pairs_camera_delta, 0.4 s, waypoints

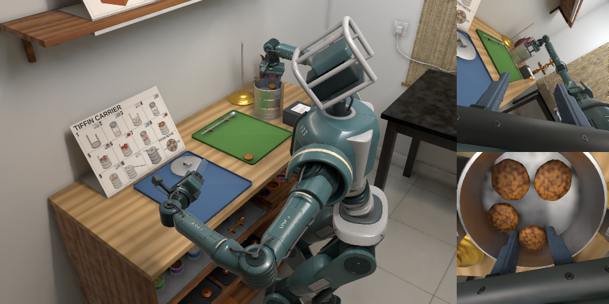R 213 -326 2064, 7 74 67, -94 -16 29, 41. L -101 54 1335, 28 -56 78, 66 -49 -58, 68. Base. Camera 1050, -3 -82 -57

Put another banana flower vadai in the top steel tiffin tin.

R: position x=+0 y=+9 z=+7 rotation rx=+0.1 ry=+0.0 rz=+0.2 grip=+5 | L: position x=+0 y=+0 z=+0 | base forward=+0 left=+0 turn_left=+0.0
